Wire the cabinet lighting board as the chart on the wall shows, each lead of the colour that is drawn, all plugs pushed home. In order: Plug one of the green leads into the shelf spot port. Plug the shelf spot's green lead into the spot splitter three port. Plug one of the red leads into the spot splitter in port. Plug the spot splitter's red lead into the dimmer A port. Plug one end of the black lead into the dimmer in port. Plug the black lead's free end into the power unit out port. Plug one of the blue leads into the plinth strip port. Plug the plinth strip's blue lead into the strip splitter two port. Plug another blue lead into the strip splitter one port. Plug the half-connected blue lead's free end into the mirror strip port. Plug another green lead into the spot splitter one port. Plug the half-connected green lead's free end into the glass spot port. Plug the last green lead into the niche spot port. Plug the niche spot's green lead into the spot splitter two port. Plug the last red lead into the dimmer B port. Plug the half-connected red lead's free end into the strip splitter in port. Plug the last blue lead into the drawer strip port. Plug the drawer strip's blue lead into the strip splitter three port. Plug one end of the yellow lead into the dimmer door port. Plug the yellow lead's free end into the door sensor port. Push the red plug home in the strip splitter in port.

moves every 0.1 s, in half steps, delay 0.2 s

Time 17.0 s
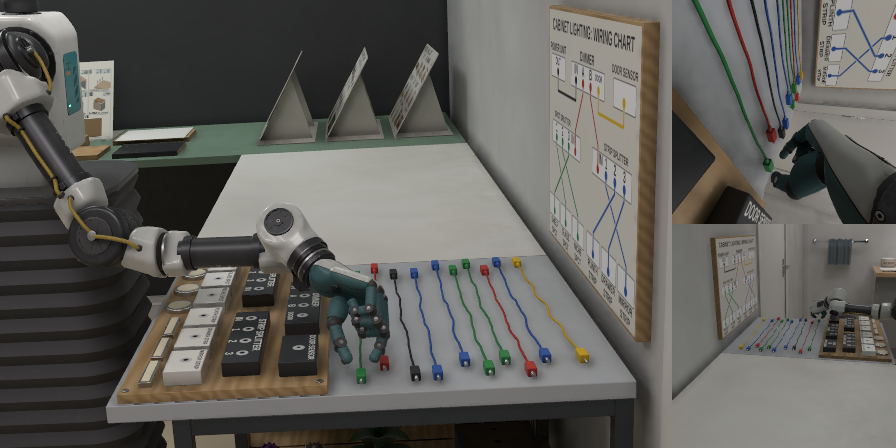C515 R501629561498567426600500498011t515528625i515565625m506544575r490540566l478539559e403598623

R499520503
R499514515
R498508518502498499500i500501500
Rt501507500i500495500
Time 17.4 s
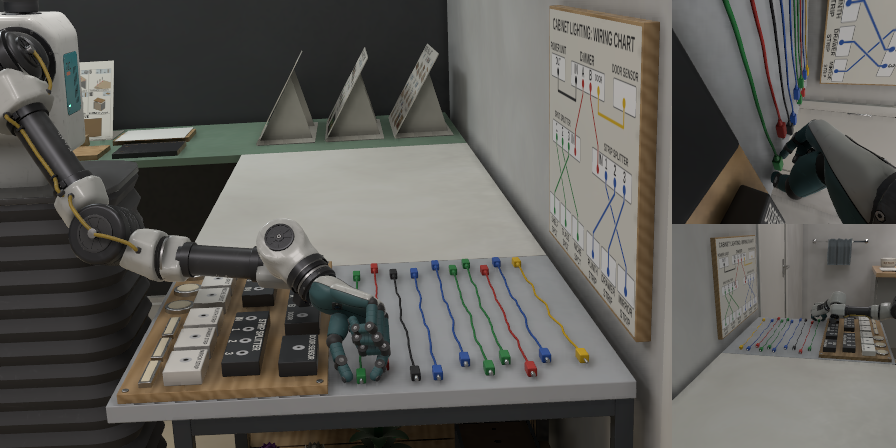C515 R501634557498566425600500498011t514528625i515565625m506544575r490540566l478539559e404597623

Ri501495500
Ri501494500
Rt501506500i501492500
Rt501506499i501492499
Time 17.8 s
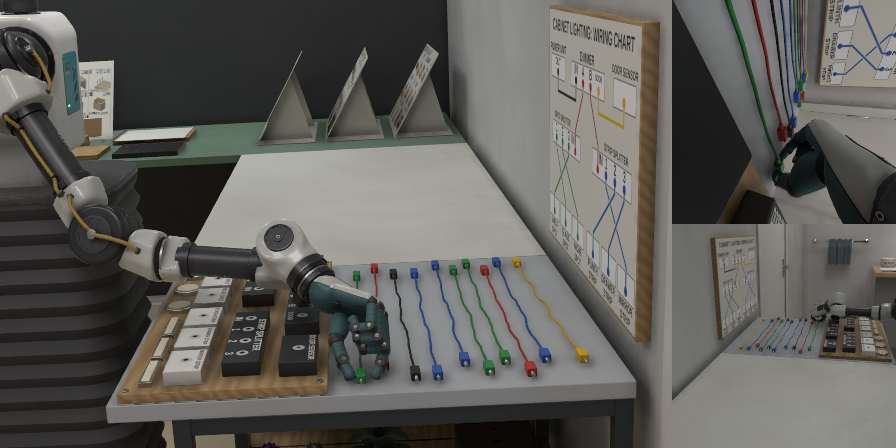C515 R501634559500567425600499499007t514532625i515564626m506544574r490540566l478539559e404598623

Rt501506500i502490499
Rt501502499i502491498
Rt501507498i502486496m500500498r500500499l501500499
Rt502513495i503481493m500500497r500500497l501500497
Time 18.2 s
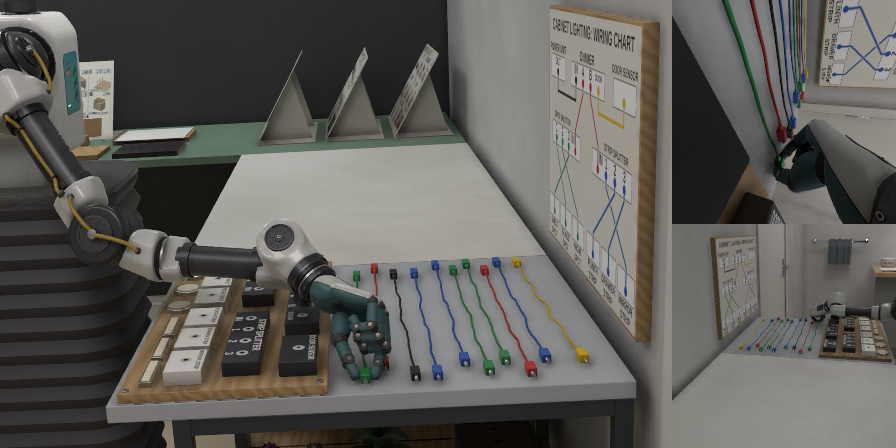C515 R501634559500567425600498499001t514537625i515562627m506544574r490540566l478539559e404598623

Rt502515495i504480493m500500497
R492504503t502515495i504480493m500500497r500500497l501500497
R493480509m500500497r500500497
R491452518503502503500m500500497r500500497l500500498
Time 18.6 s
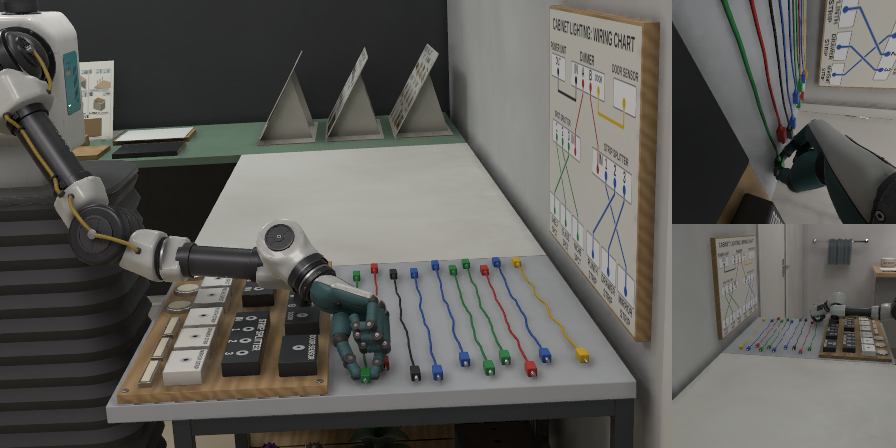C515 R502634559500567425600498499000t515538624i515560627m506544572r490540563l479539557e404598623

R489412529511504496500m500500497r500500497l500500498
R484386540520506491500t502513496i500483494m500500497r500500497l500500498
R474384554528508488500t502512496i500484494m500500497l500501498
R465392570533508486500t503514495i501483494m500500497r499501498
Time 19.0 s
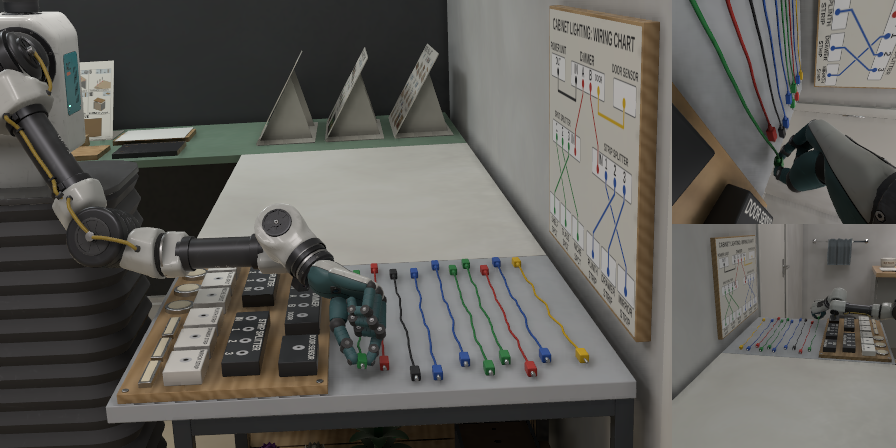C515 R500626562499569427600498497000t514537625i518559627m506544568r491540560l479539554e402599623

R452416587538506487500t503516494i503482493m500500497l500501499
R445440602541504485500i503483494m500501498r500501499l500501499
R438460613547498488500m500501498r500502499
R436472618550494491500l500501499
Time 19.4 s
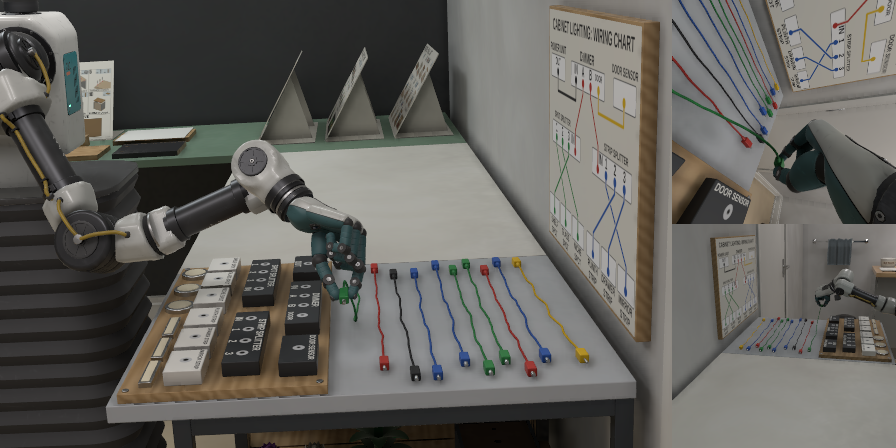C515 R495608574504582442599490492000t515536625i516559626m506544564r490540557l479540552e398599620

R435480621551488495500
R437486620552484498500
R437490620554480504500
R437494620552478509500
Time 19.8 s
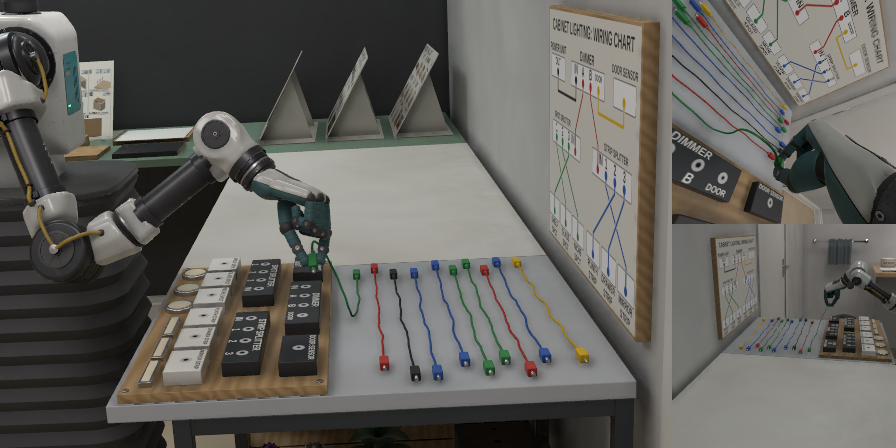C515 R484602596511594469599485492001t515536625i516559626m506545563r490542556l478542551e388603617

R443496614550476516500
R448498610550474521500
R450498605549472525500
R448502604549472525500
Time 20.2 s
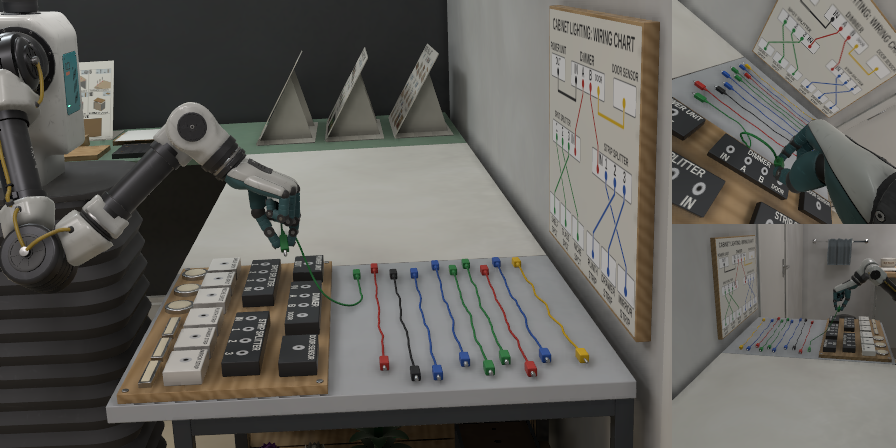C515 R472602619509600503600491501001t515536625i516559626m506545562r490542556l478542551e379602611

R445502607550472521500
R439504615551470518500
R436504618550472514500
R434508619546474509500
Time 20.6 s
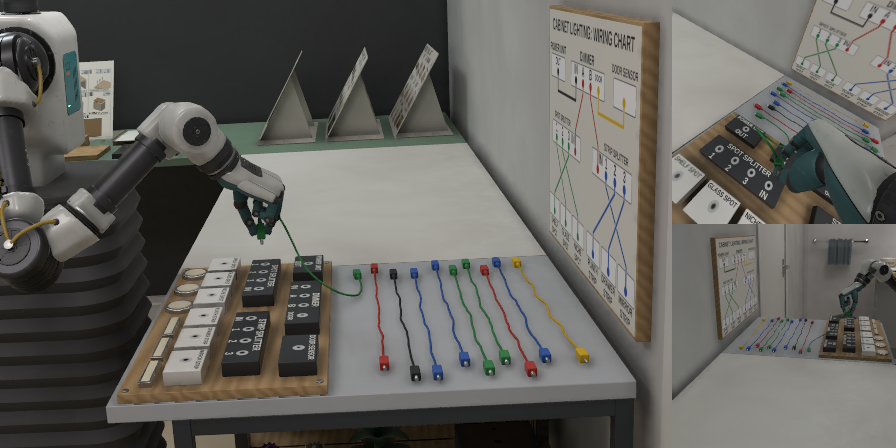C515 R462602640492594533598502518001t515536625i516559626m506545562r490542556l478542551e375599605

R438518613539478507500
R446532604529480504500
R464550577518486504500t503514496i502485495r500501499
R478562550511490502500t503512496i502486495
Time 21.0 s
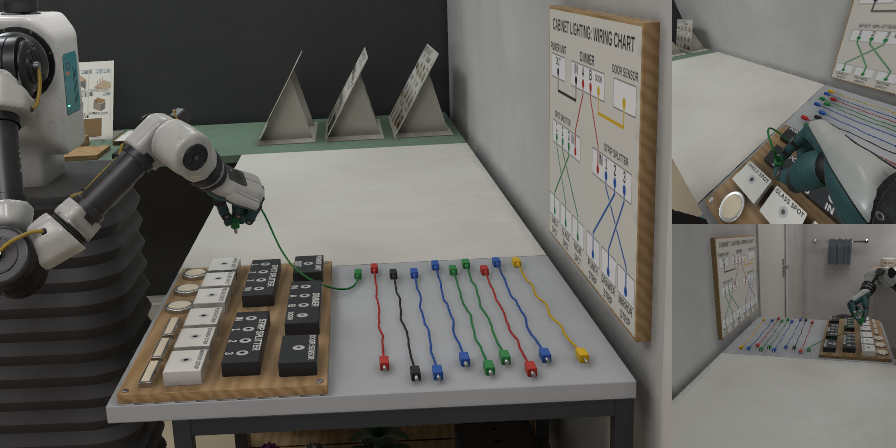C515 R449604662478580555593501536001t515536625i516559626m506545562r490542556l478542551e368604611

R489562523505494502500t502508498i501491498
R496550508t501509497i501491497m500500501r500500501l500500501
R499528503m500499502
R501510502r500500502l501499501
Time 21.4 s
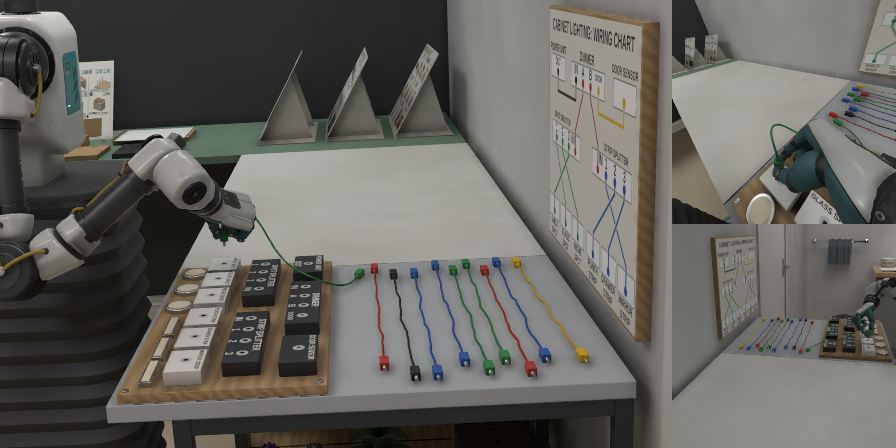C515 R443614673472574561590500543001t516536625i516559627m506545562r490543556l478542551e362612628

hold
hold
hold
hold
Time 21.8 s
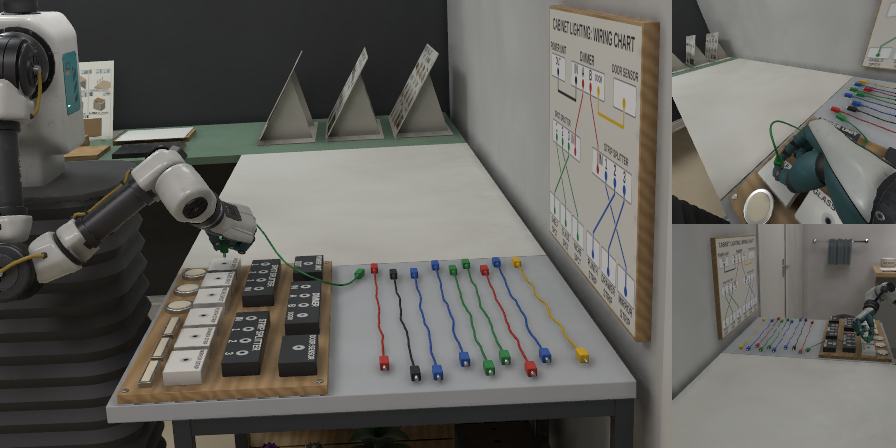C515 R443618673471574561590500543001t516536625i515559626m506544564r490543558l479541552e361613629

R501498502
R503498501
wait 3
R496502501501500496500
R492504501500500489500
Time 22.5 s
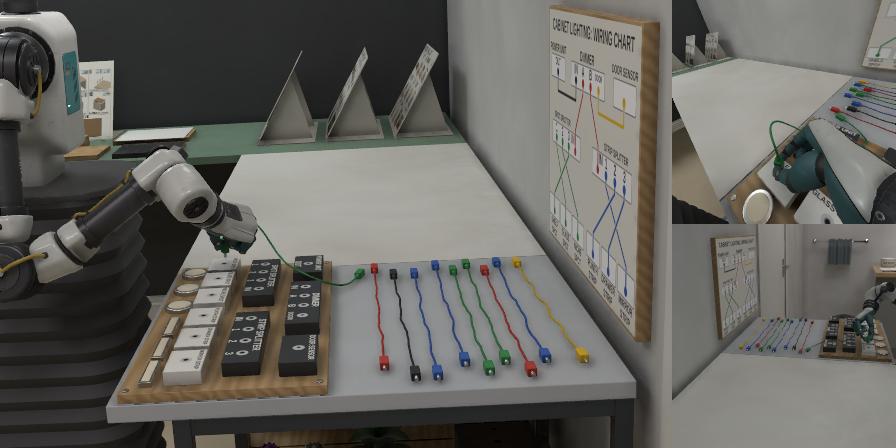C515 R444618673471574561590500543001t516536625i515559626m506544564r490543558l479541552e362613629

R492504501
R494504502
R499504503
R501504502
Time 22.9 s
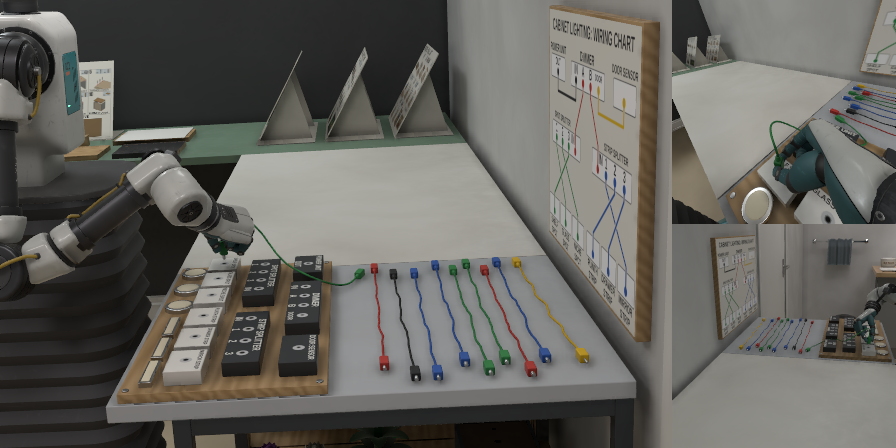C515 R443619673475575561590495543001t516536625i515559626m506544564r490543558l479541552e358612628

R501504502
R501504502
R499504503
R499504503t500509497m500500501l500500501
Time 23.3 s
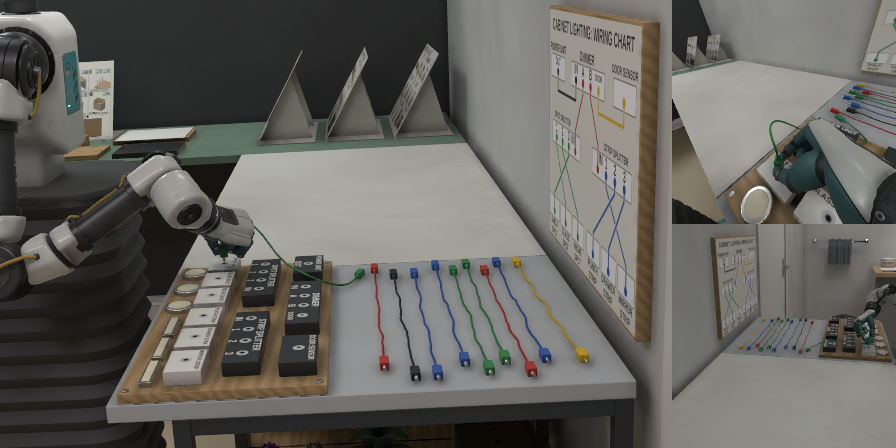C515 R443620673475575561590495543001t516536625i515559626m506544564r490543558l479541552e358612629

R499504503
R501504502
R501504502
Rt500510497i502489497
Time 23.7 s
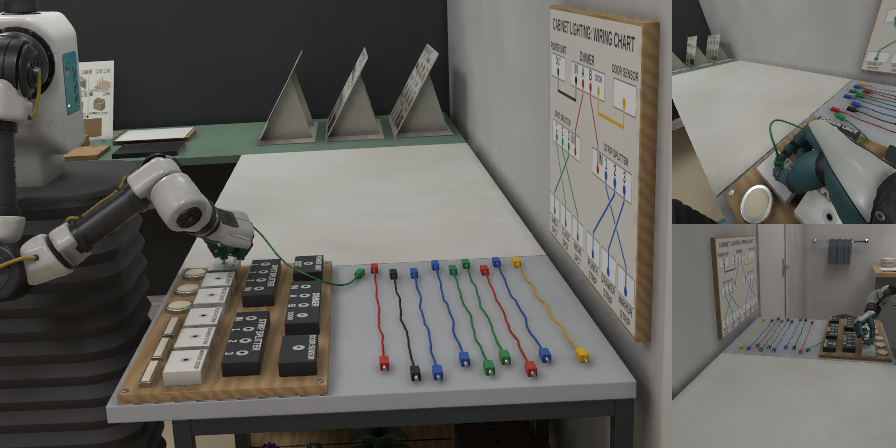C515 R443621673475575561590495543001t515536624i515559626m506544565r490543558l478541553e357612629

Rt500511497i502488497m500500499r500500499l500500499
Rt499512496i502486496m500501498l500501499
Rt500514496i502485495r499500498
Rt500515495i503483494l500501499
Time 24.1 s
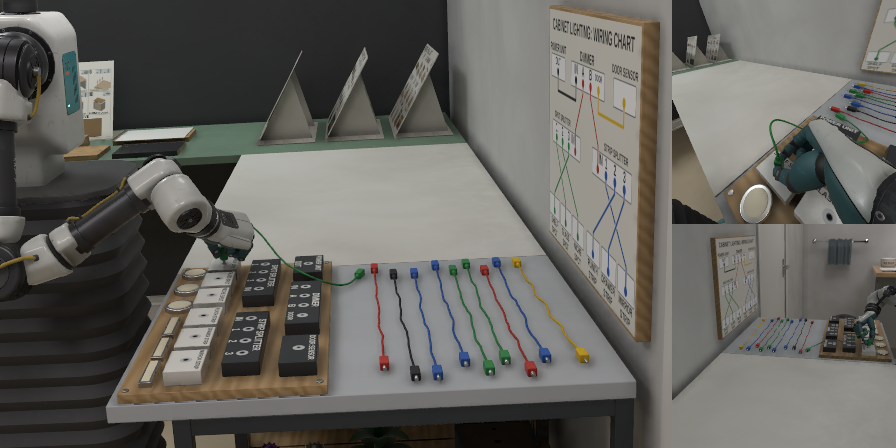C515 R443622673475575561590495543000t515536624i516559627m506544565r490543558l478541552e357612629

Rt500517494i503482493
Rt500516495
Ri503483494m500500499
hold
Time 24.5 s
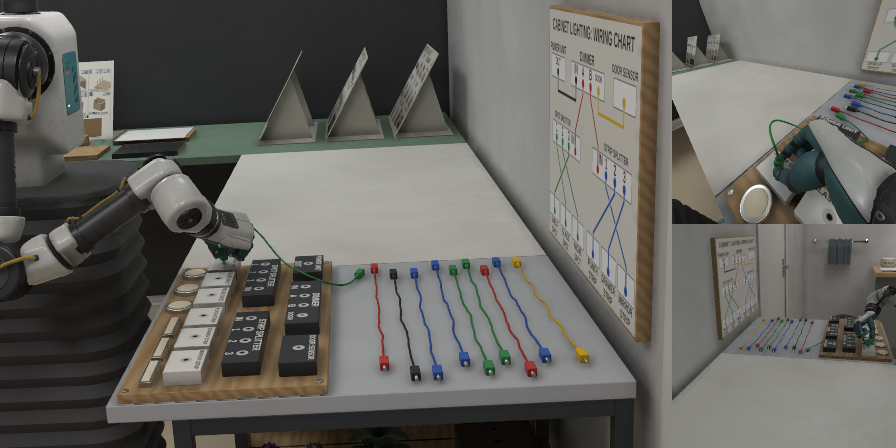C515 R443622673475575561590495543001t515536625i516558626m506545563r489543556l478542551e357612629

hold
hold
R501500502
R501502502t502523491i503477491m500500501
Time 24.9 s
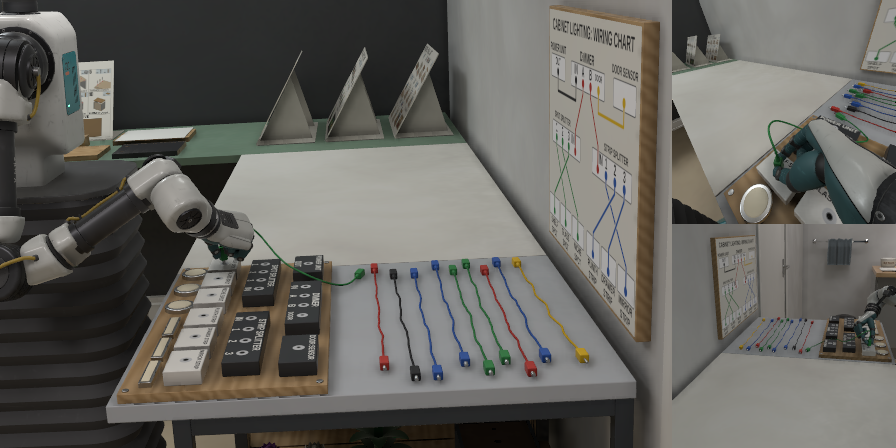C515 R443622673475575561590495543001t515536625i517558627m506545563r489543556l478542551e357612629

R501504502t503527488i504473488
R499508503t503528488
R499510503i505472487
R499512503t502526488m500500499
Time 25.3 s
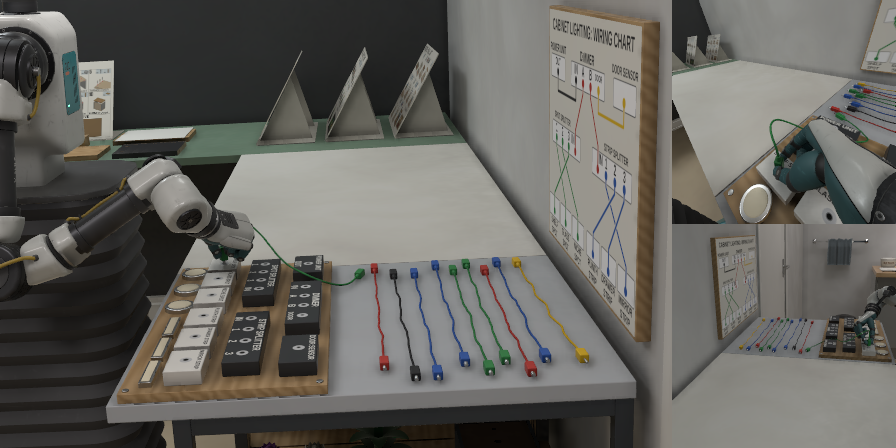C515 R443622673475575561590495543000t515537624i516559626m507545563r489543556l478542551e357612629

R498514501
R499516503
R499516503
R499516503
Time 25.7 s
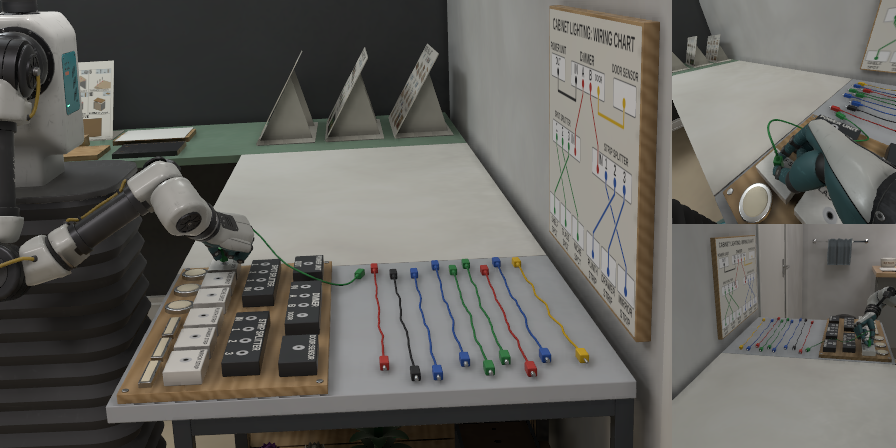C515 R442623673475575561590495543000t516537624i517559627m507545563r489543556l478542551e357612629

R497512503
hold
hold
R496510501
R498510501
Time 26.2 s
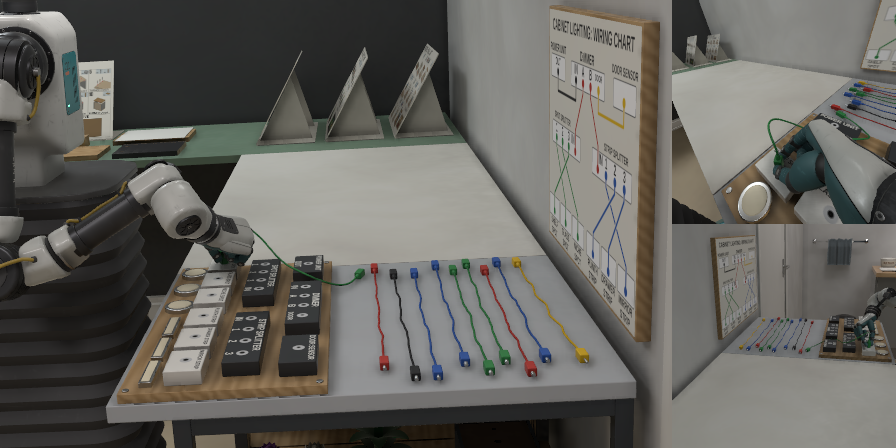C515 R442624673475575561590494543000t516538624i517559627m507545562r489543556l478542551e356612630

hold
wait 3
R499504503t500514495i501483494
R501498502t500501500i500498500
R501498504t500498500i500502500
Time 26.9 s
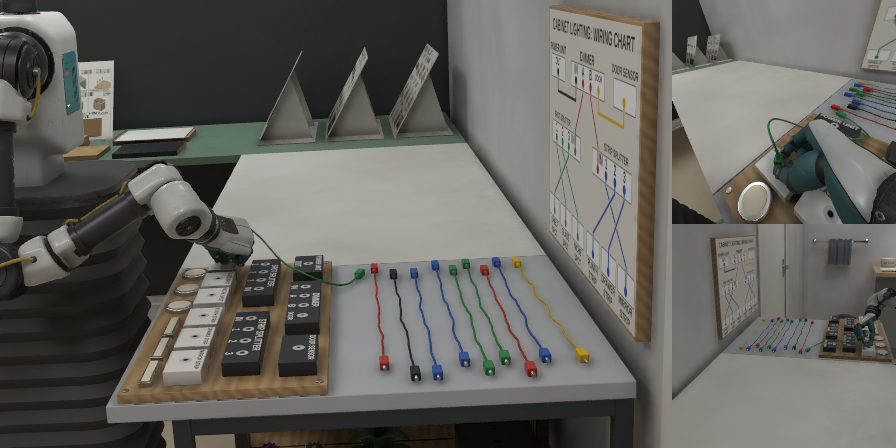C515 R442624673475575561590494543000t516538624i517559627m507545562r489543556l478542551e356612629

Rt500496500i500503500
Rt500492500i500508499m500500502r500499502l500499501
R499496503t499490500i498507498m500499507l501498503
Rt499495500i498503499m500498507r500498506l501498506
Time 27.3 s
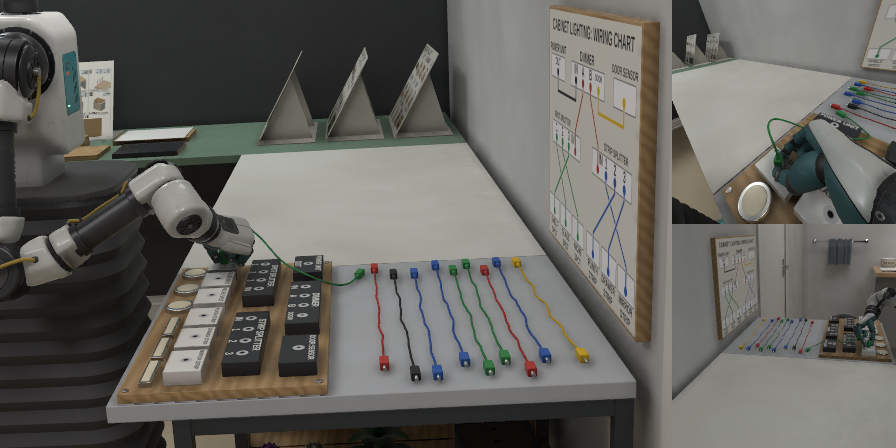C515 R443624673475575561590495543004t516534624i517563627m507545562r489543556l478542551e357613630

R500492500m500499507r500499504l500499504
R507472489i500498500m500500502l500500502
R513444476500502500500m500500502r500500502l500500502
R522414473498508501500m500500502
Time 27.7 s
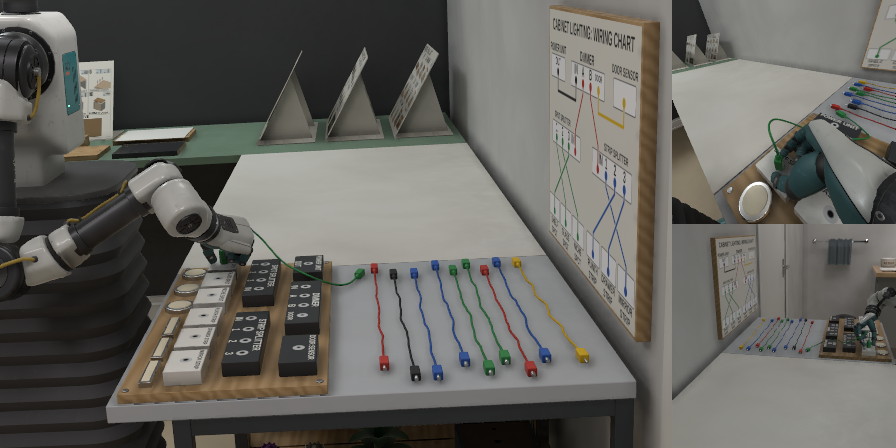C515 R442623673475575561590495543012t515528624i515567626m507543571r490541562l478540556e357612630

R535398479499518503500r500500502
R569408486498530501500m500500502r500500502l501500501
R602436489497540499500
R621466489497548497500r500500502l501500501
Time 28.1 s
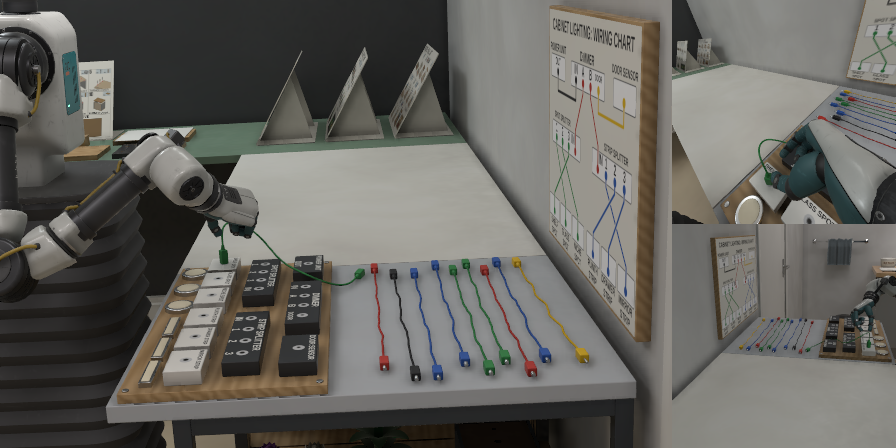C515 R448608668479576562593496536012t515528624i516566626m507543573r490541564l478540558e363608618

R625484487499552496500
R626502483497552499500l500499501
R629514482497550503500
R624538484496546508500
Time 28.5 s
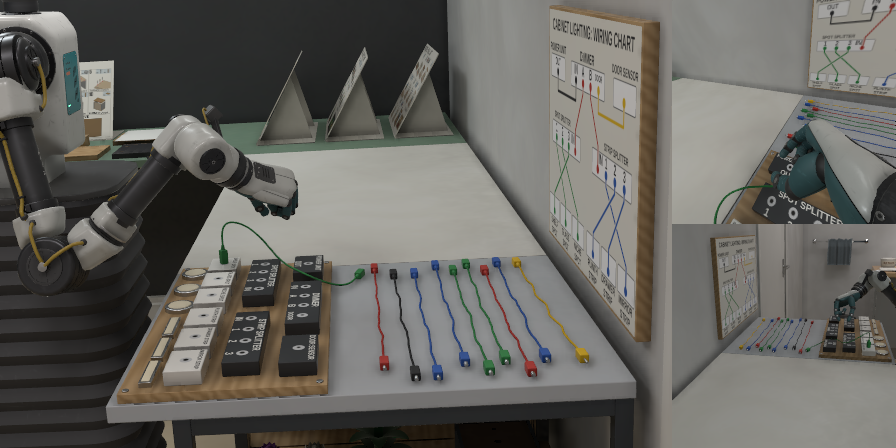C515 R471601665500576565600495506012t515528624i516566626m507543573r490541566l479540559e379611632

R609560489494540508500
R580576493494532506500
R554578498495524504500
R529572498
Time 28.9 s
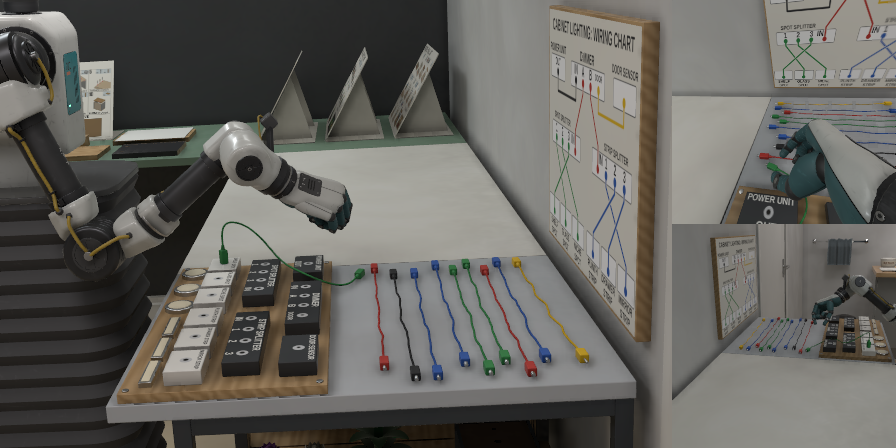C515 R494609662514578562598500479012t515528624i516566626m507543574r490541566l478539560e392610649

R513560500497506499500
R502538499
hold
hold
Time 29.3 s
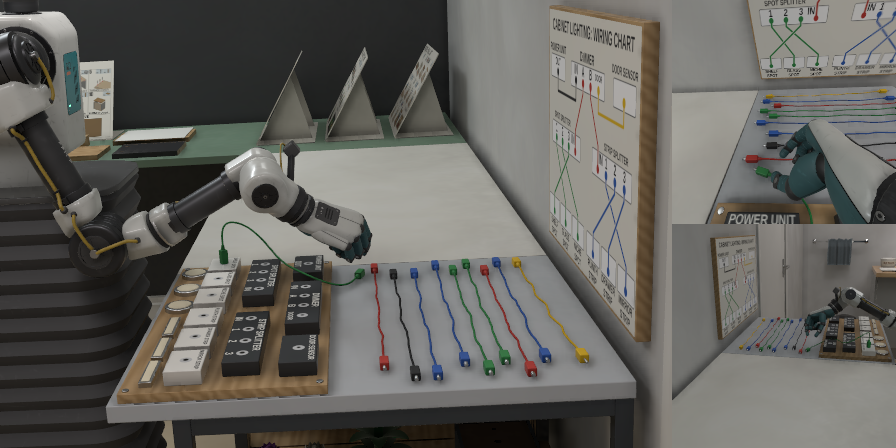C515 R500622661518579559596500471012t515528624i516566626m507543574r490541566l478539560e393610653

R497500503
hold
hold
hold
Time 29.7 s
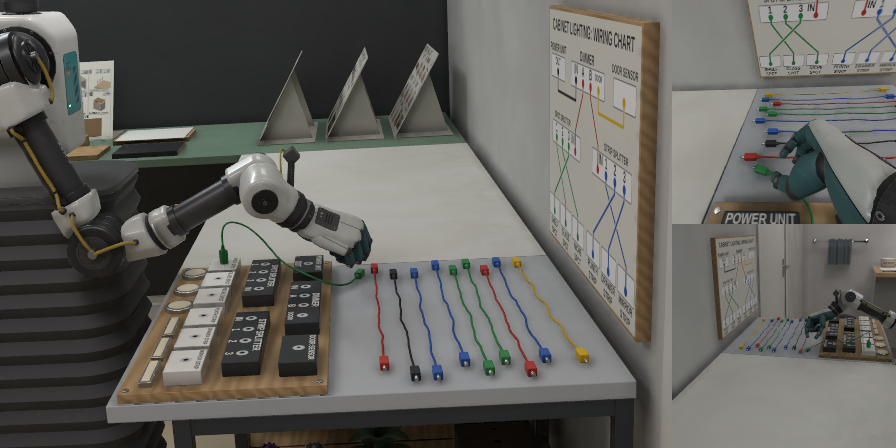C515 R500623661518579559596500471012t515528624i516566626m507543574r490541566l478539560e392610654

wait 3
R496496501
hold
hold
R499496503
hold
R499498504
R502510518
R508522533500502500500
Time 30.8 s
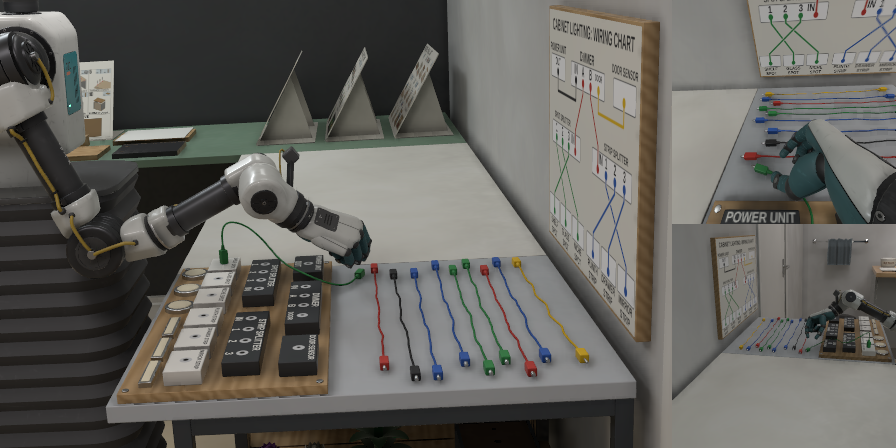C515 R500623661518579559596500471012t515528624i516566626m507543574r490541566l478539560e392610654

R511534543
R510538539500504500500
R506538528
R502534516
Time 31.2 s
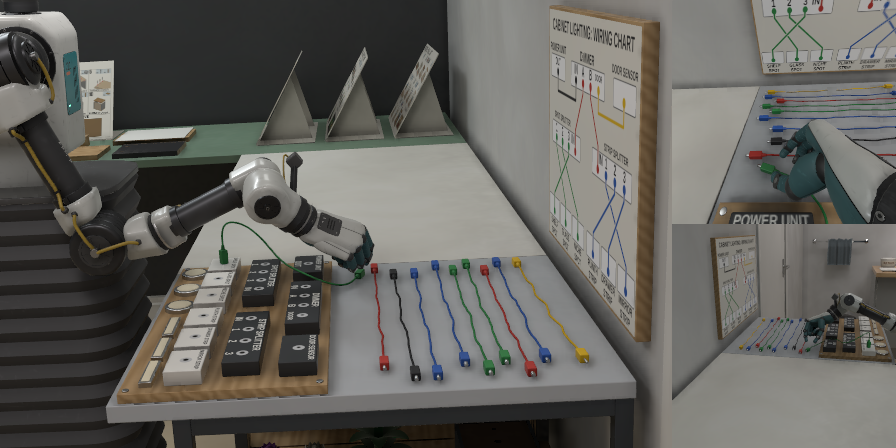C515 R501627666519579559595500470012t515528624i516566626m507543574r490541566l478539560e392610659

R500520506
Rt500504500i500495500
hold
Rt499504500i500494500
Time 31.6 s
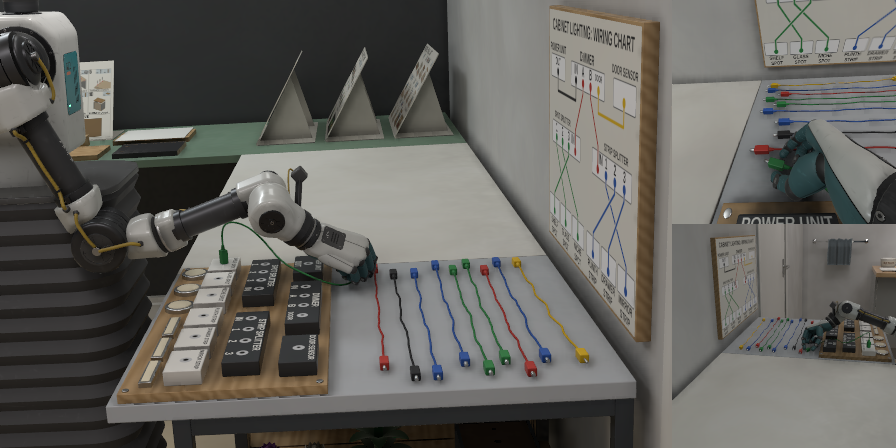C515 R503633669519578559595500469011t516528624i516566626m507543574r490541566l478539560e392610662

Rt499504500i500493499
Ri500493499
Rt499504500i501494500
Rt499502499i500498499
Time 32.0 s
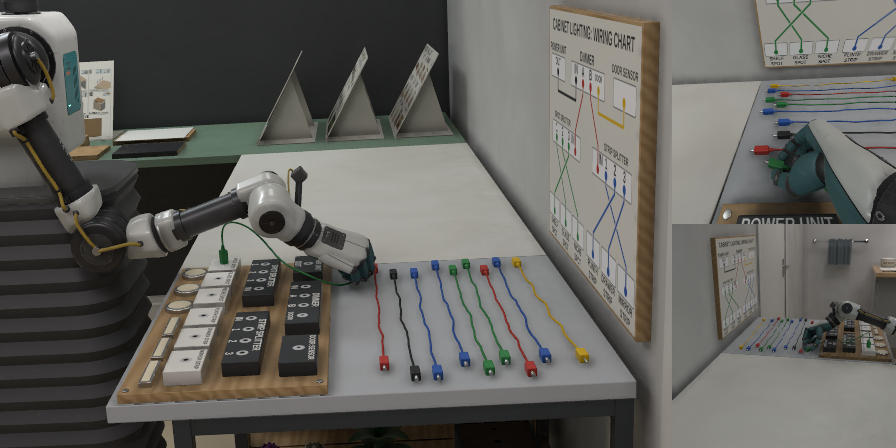C515 R503633669520578559595500469005t516532624i516560626m507543574r490541566l478539560e392610662

Rt499507497i501493497m500500499r500500498l501501498
Rt500512496i502488495m500500497r500500497
Rt500514495i502487495l501501497
R498496501t500514496m500500497r500500497
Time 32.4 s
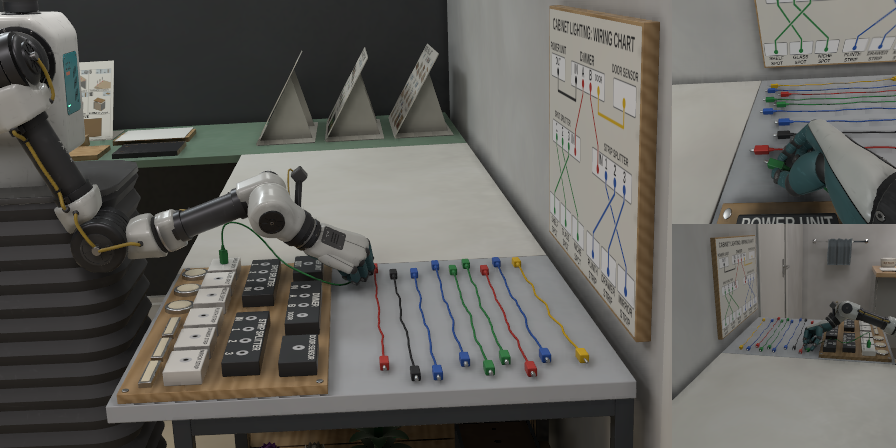C515 R503634669520578559595500469002t516533624i516557625m507543573r490541566l478539559e392610662

R496474495498498501500m500500497r500500497l501500498
R492446488495496498500t500513496m500500497l500500498
R488422485485482488500t500509497i501492497m500500497r500500497l500500498
R480418486474466480500t500505499i501496499m500500497l500500498
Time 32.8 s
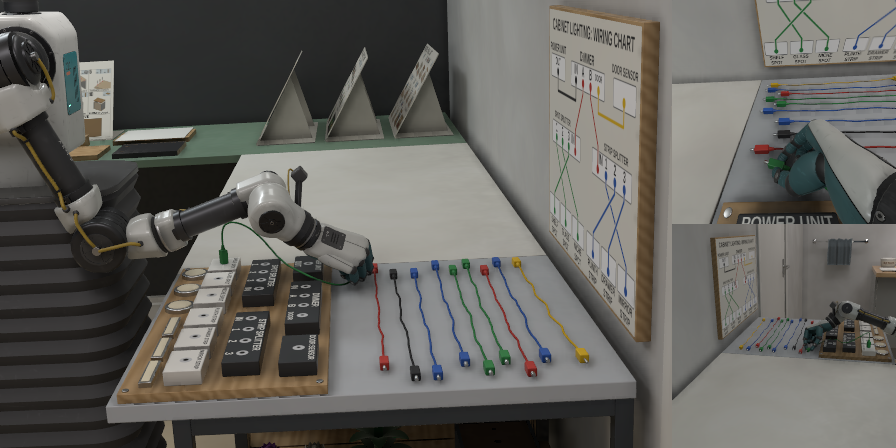C515 R502633669519579559595500469001t516534624i516557625m507543570r490541562l479540556e392610662

R477424489467452472500i501495498m500500497r500501497l500501498
R475432490467450467500m500501498
R476442492468450465500t501507498i501493498l500501499
R474448492470450464500t501509498i501492498m500501499r500501499l500501499
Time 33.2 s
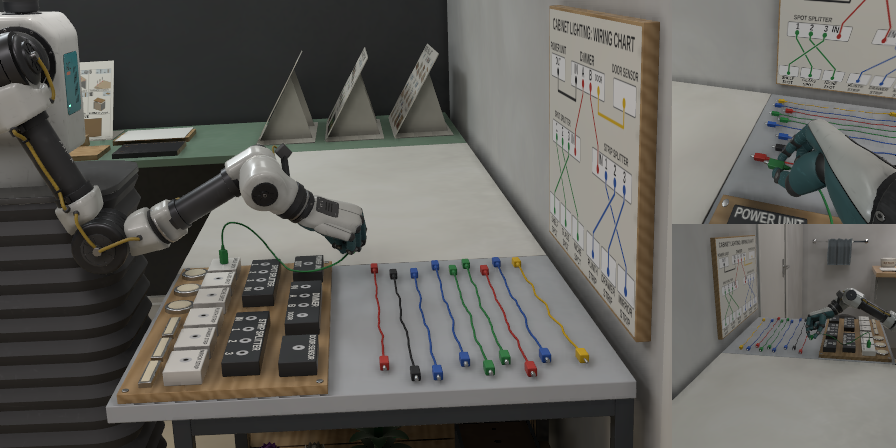C515 R499619666518584550598486488002t516533624i516557625m507544566r490541559l478540554e393610658

R472452493470450462500t501510497i501491497m500501498r500501499l500501499
R469458492469452460500t501511496i502489496r500501499l500500499
R464462489469454460500t501512496i502488495r500501499
R462468488469454460500t501513496i502487495
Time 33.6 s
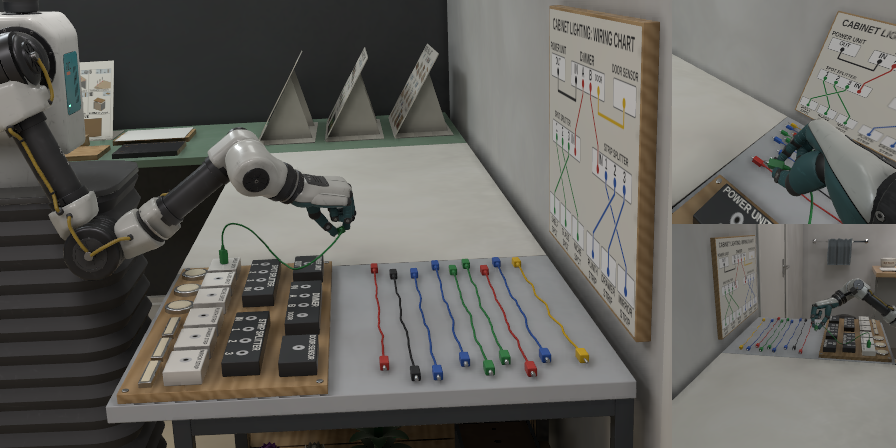C515 R495609663524589539590465525002t516534624i516557625m507545564r490542557l478542552e392610649

R459472487469454460500
R457480488467456461500i502488496
R455484486465456461500
R452488485465456461500
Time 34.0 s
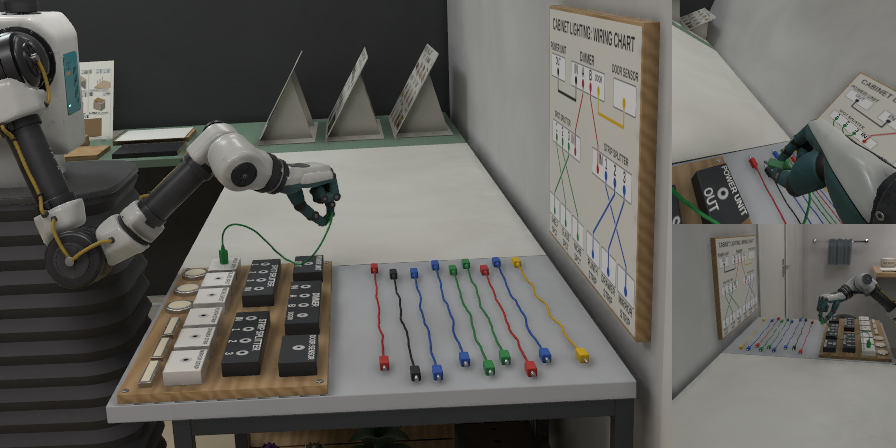C515 R489604660538588529567453558002t516534624i516557625m507545563r490543556l478541551e387610637

R450492484464454464500
R449498482464454464500
R449502482464454464500
R449504482465454466500
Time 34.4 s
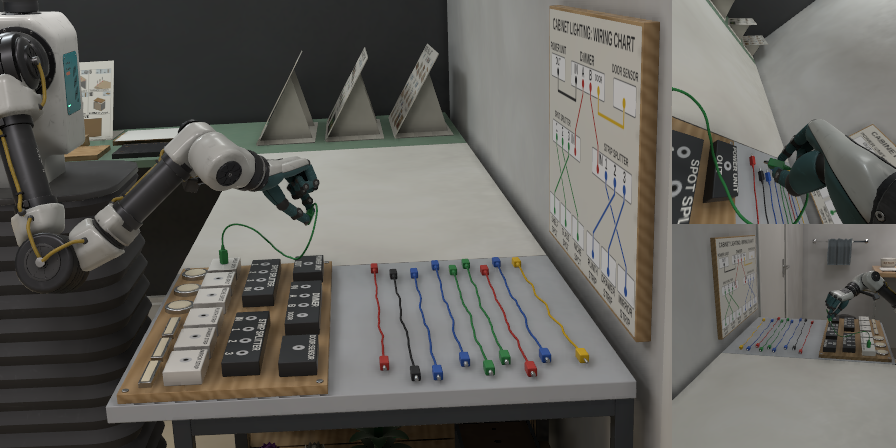C515 R481601657552583522534456583002t516534624i516557625m507545563r490543556l478541551e380608623

R446506481465452468500
R446510479466452470500
R446516481470454470500
R451520481477458472500
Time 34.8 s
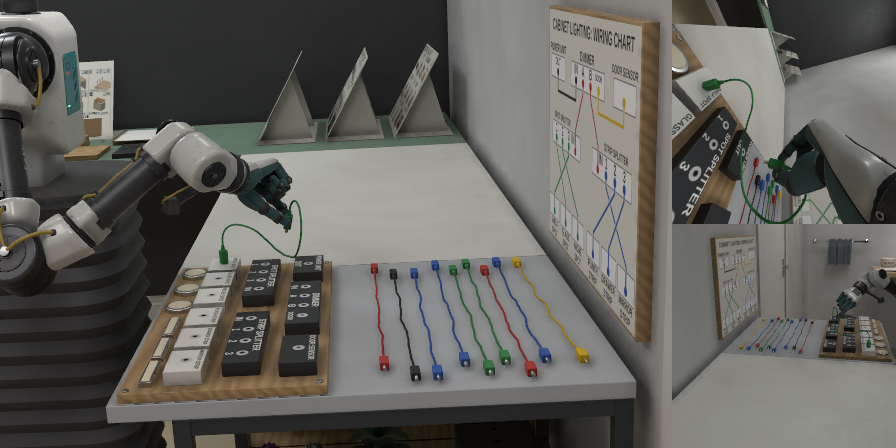C515 R471602653564574521498475597002t516534624i516557625m507545563r490543556l478541551e372601606

R458526483483464476500t502510497i502489496l501500499
R467530486488468479500t501506498i501494498
R478538491493478486500t501504499i501495499l501500500
R487544494497486491500m500499501r500500501l500500501
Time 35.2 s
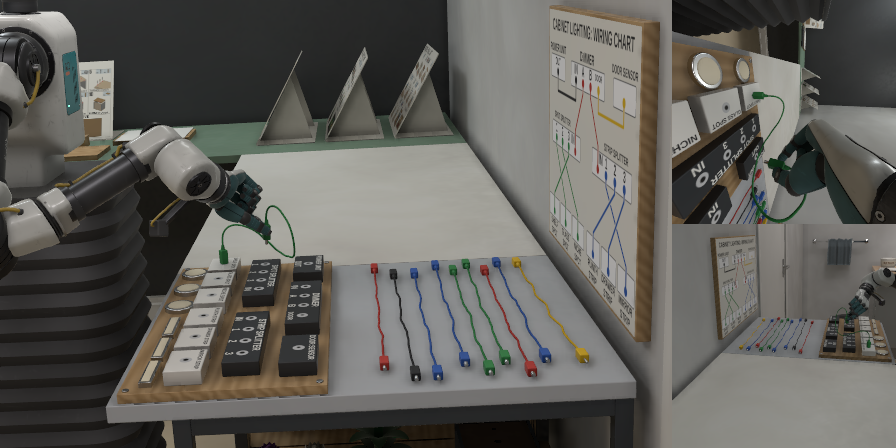C515 R462606649570566528468494595002t516534624i516557625m507545563r490543556l478541551e364588591

R493546498499492496500i501495498m500499502
R496542501l500500501
R499526503
hold
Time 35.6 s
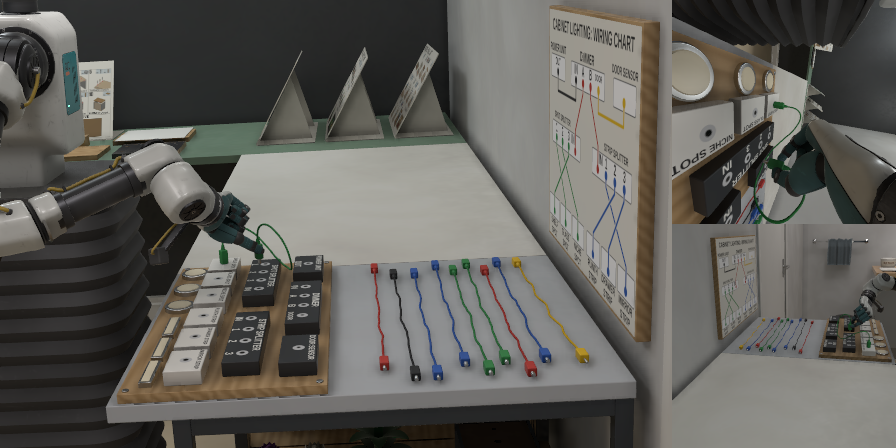C515 R459614647571561534457500590003t517533624i516557626m507544564r490543557l478541552e361587590

hold
hold
hold
hold
hold
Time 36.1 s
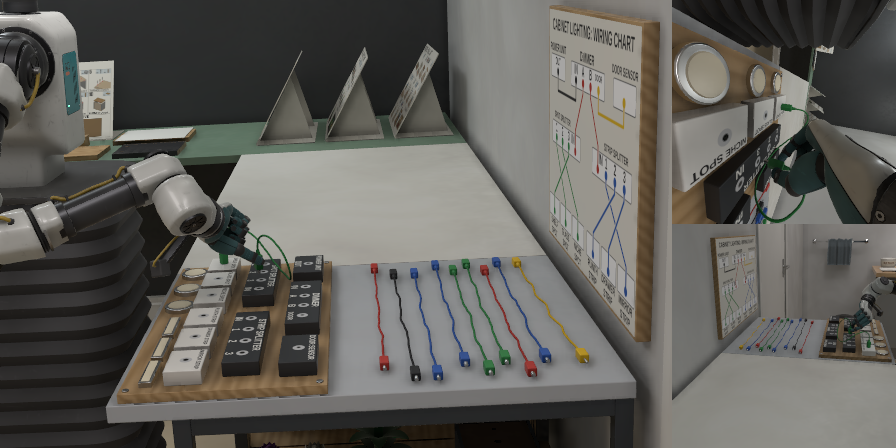C515 R459617647571561534457500590003t517533624i516557625m507544565r490543557l478541552e360590593

R503498501
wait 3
R501502502499500496500
R503506501498500494500
R503508501
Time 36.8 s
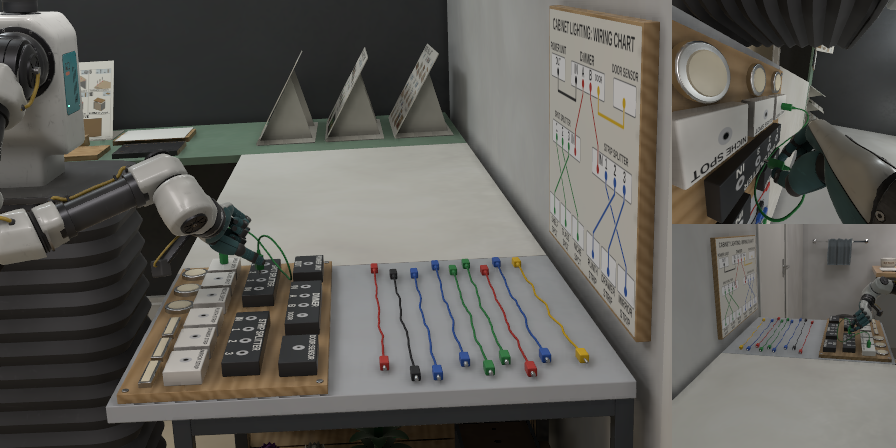C515 R459617647571561534457500590003t517533624i516557625m507544565r490543557l478541552e360590593

R502506499
R500504500
R501502502
R499502503
